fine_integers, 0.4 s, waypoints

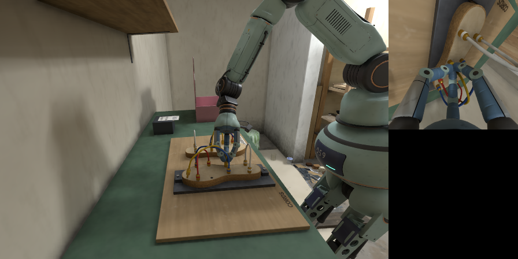R 471 57 77, 16 58 -80, 18 78 60, 0, tips 0 -8 146, 8 2 149, -5 2 149. Base. Camera 593 605 393, -4 -93 -36, -100 6 -5
47071,5662,7690,3472,28716,9571,0,0,-821,14594,820,210,14866,-546,183,14903,0,0,0

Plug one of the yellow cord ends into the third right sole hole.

47128,5337,7831,3658,28748,9425,3665,0,-2682,14666,2366,1400,14642,-2415,1453,14675,4,24,-1
